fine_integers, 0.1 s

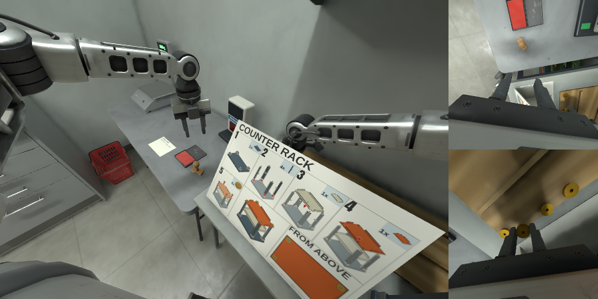R 498 -107 59, 0 0 -100, -85 -52 -1, 27. L 507 216 190, 0 0 -100, 54 -84 0, 46. Base. Camera 120 19 509, 70 17 -69, 23 -97 0
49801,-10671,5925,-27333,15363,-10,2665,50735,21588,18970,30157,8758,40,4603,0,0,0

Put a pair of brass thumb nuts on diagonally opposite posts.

51146,-13194,9561,-28561,12948,-5,2061,50457,21543,18679,30159,8761,43,4602,-4,0,1
